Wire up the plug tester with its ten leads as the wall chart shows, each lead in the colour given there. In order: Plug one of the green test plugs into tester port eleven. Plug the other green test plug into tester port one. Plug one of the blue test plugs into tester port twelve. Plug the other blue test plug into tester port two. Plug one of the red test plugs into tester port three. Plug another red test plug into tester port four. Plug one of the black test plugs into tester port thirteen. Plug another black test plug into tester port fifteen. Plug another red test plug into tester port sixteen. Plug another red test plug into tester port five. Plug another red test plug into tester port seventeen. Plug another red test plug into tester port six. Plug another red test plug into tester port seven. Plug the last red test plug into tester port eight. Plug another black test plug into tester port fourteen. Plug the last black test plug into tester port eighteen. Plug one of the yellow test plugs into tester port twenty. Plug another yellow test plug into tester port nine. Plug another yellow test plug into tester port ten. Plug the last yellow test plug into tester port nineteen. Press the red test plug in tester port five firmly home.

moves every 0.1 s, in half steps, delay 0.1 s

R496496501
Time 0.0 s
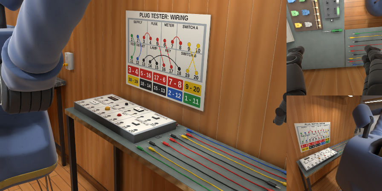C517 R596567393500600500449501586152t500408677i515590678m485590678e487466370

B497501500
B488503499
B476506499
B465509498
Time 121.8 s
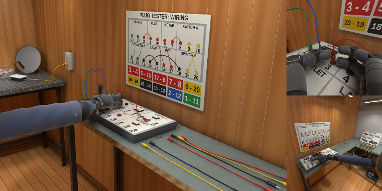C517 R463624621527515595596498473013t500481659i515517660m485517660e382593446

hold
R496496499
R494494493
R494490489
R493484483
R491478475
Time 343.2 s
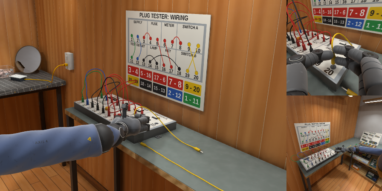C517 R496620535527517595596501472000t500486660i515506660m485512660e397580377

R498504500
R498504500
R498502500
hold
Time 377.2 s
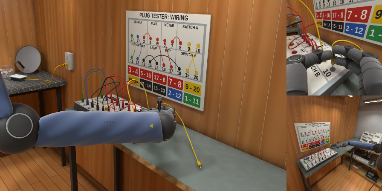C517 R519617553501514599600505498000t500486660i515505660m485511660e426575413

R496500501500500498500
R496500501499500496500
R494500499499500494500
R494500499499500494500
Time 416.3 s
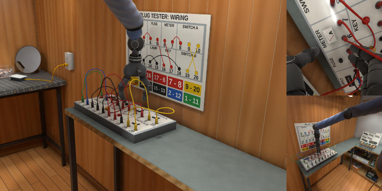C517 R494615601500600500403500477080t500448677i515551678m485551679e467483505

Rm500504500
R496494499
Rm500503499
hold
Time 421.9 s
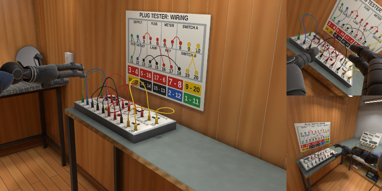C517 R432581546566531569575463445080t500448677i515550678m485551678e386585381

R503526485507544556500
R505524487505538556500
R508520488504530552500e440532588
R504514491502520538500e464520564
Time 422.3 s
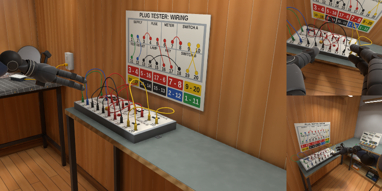C517 R433586543566551555568491427080t500448677i515550678m485551678e369593398

R501506496500510518500
hold
R496498501
hold
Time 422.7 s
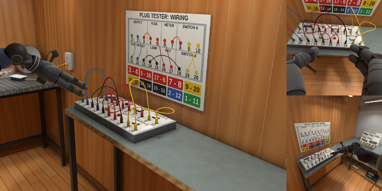C517 R434588542562559552564500423080t500448677i515550678m485551678e366595403

hold
hold
hold
hold
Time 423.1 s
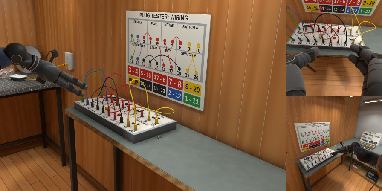C517 R434588542562559551564500423080t500448677i515550678m485551678e366595404

hold
hold
hold
hold
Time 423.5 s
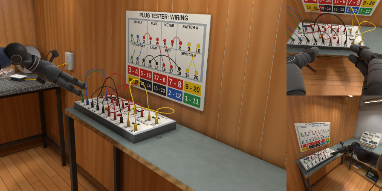C517 R434588542562559551564500423080t500448677i515550678m485551678e366595404

hold
hold
hold
hold
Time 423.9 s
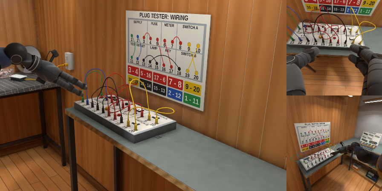C517 R434588542562559551564500423080t500448677i515550678m485551678e366595404

done
